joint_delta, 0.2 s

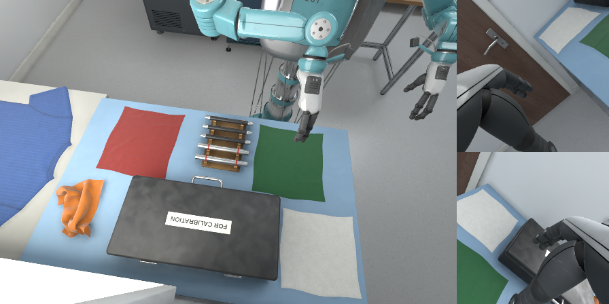R joints 76 22 -77 102 -139 90 -106, 504 -48 1162, 0 0 -100, 100 0 0, 96, tips 15 -12 123, 21 106 124, 4 106 125. L joints -26 44 21 143 37 -78 24, 309 349 1084, 0 0 -100, -100 0 0, 96, tips 15 12 123, 21 -106 124, 4 -106 125. Torso joints 489. Base. Camera 905 -213 1683, -46 -3 -89, -14 99 3

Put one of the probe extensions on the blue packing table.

R537506464506526485525500 L499500508506505496500500 T479
